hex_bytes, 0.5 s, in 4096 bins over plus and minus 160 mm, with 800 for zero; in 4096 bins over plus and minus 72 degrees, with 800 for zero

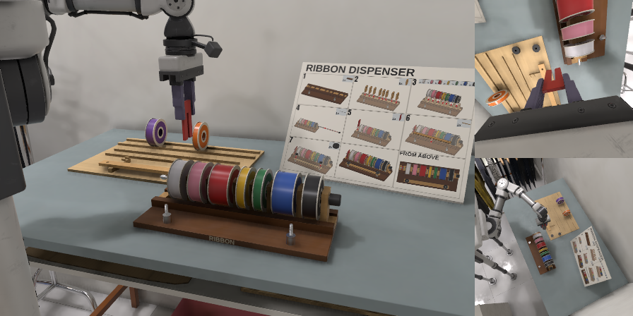R -116 192 848, 1 100 0, -35 0 -94, 36. Base. Camera 383, -1 33 94, 100 2 0

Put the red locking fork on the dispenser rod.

776B609C27FF8057F9BB4800800800
